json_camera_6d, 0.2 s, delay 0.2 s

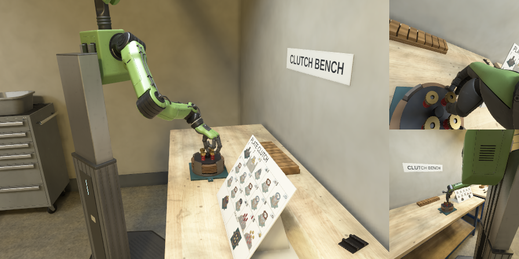R 84 102 1349, 8 95 31, 89 8 -46, 26, tips 15 26 124, 24 67 125, 6 67 125, -10 40 66. Base. Camera 646, -5 -95 -32
{"arm": {"position": [0.084, 0.102, 1.349], "rotation": [0.458, -0.313, 0.832, 0.886, 0.081, -0.457], "gripper": 0.026, "thumb": [0.015, 0.026, 0.124], "index": [0.024, 0.067, 0.125], "middle": [0.006, 0.067, 0.125], "ring": [-0.010, 0.040, 0.066]}, "base": [0.000, 0.000, 0.000]}

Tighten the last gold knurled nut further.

{"arm": {"position": [0.085, 0.108, 1.352], "rotation": [0.458, -0.308, 0.834, 0.887, 0.089, -0.454], "gripper": 0.026, "thumb": [0.015, 0.026, 0.124], "index": [0.024, 0.067, 0.125], "middle": [0.006, 0.068, 0.125], "ring": [-0.010, 0.040, 0.066]}, "base": [0.000, 0.000, 0.000]}
